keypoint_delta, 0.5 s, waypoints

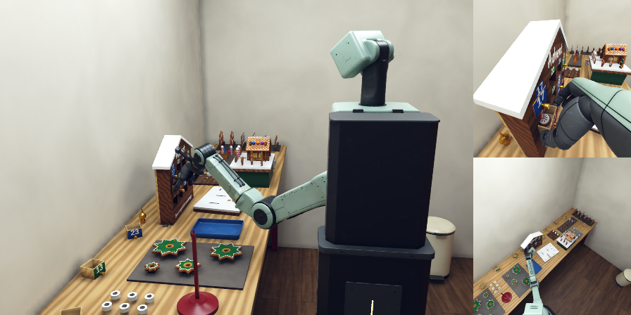R -263 593 1663, -59 81 8, 14 0 99, 33, tips 18 20 148, 20 91 150, 8 54 76, -13 52 67. Base. Camera 1611, -1 28 96, 100 2 0

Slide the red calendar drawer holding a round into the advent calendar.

R500500500500500495501500504t500499500i500501500m500499501r500500500 B500500500
